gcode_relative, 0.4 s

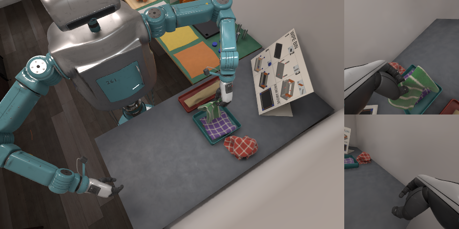R 498 -237 922, -9 42 -90, 92 38 9, 17, tips 15 24 124, 15 69 125, 7 43 74. L 420 353 981, -26 -9 -96, -96 15 24, 0, tips 16 -40 123, 20 -55 125, 5 -53 124. Base. Camera 719 -42 1781, -40 19 -90, 52 86 -5

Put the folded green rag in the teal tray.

T1 G91 G1 X0.0 Y0.0 Z0.0 A0.0 B0.0 C0.0 S16.9
T2 G91 G1 X-11.9 Y-7.3 Z-4.2
